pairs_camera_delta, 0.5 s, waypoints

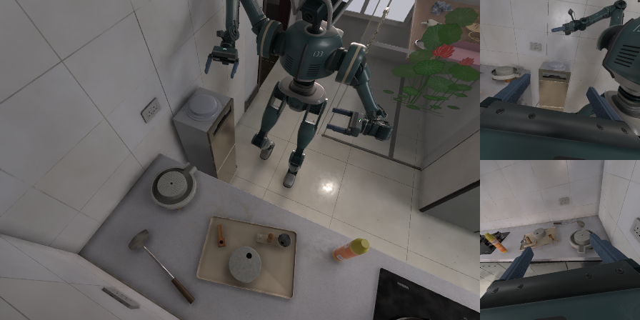R -92 -391 1000, -25 94 -24, -97 -22 14, 110. L 411 -186 992, -90 -33 29, 44 -70 56, 110. Base. Camera 1101, 0 -52 -85

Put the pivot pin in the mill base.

L: position x=+0 y=+0 z=+0 | base forward=+149 left=+52 turn_left=+0.1
